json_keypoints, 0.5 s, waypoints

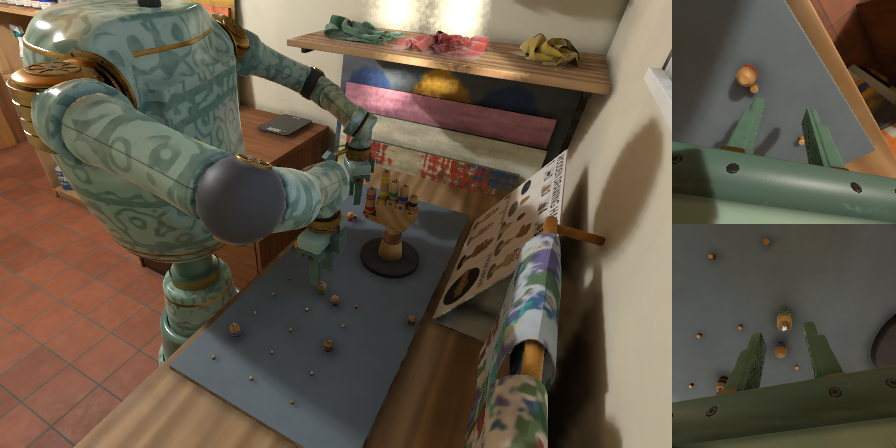R 359 -91 74, 0 0 -100, 29 96 0, 41. L 376 251 63, 0 1 -100, -38 92 1, 41. Base. Camera 483 -671 617, -14 81 -58, 98 19 4
{"right": {"points": [359.1, -91.1, 194.4, 350.2, -119.8, 74.3, 368.0, -61.5, 74.6]}, "left": {"points": [376.6, 250.7, 183.1, 364.7, 279.5, 63.3, 387.8, 223.3, 62.9]}, "base": [0.0, 0.0, 0.000]}

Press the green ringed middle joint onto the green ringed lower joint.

{"right": {"points": [358.8, -89.6, 158.2, 349.3, -118.7, 38.2, 367.3, -60.5, 38.2]}, "left": {"points": [377.5, 251.0, 183.5, 365.6, 279.8, 63.7, 388.7, 223.5, 63.3]}, "base": [0.2, -0.2, 0.001]}
